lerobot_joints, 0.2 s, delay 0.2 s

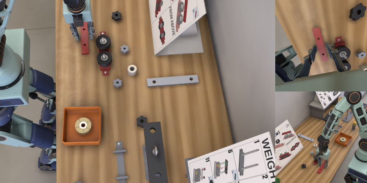R joints 5 23 43 137 -33 30 -26, 301 181 24, 1 0 -100, 100 0 1, 43. Torso joints 375. Base. Camera 426 -569 1183, 5 39 -92, 100 -10 1
{"j1.pos": 5.0, "j2.pos": 22.7, "j3.pos": 43.1, "j4.pos": 136.7, "j5.pos": -32.6, "j6.pos": 30.1, "j7.pos": -25.6, "grip.pos": 31, "t1.pos": 375.0, "forward.pos": 0.0, "left.pos": 0.0, "turn_left.pos": 0.0}

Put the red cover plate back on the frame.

{"j1.pos": 5.4, "j2.pos": 23.0, "j3.pos": 43.0, "j4.pos": 136.8, "j5.pos": -32.6, "j6.pos": 29.5, "j7.pos": -25.9, "grip.pos": 2, "t1.pos": 375.0, "forward.pos": 0.0, "left.pos": 0.1, "turn_left.pos": 0.0}
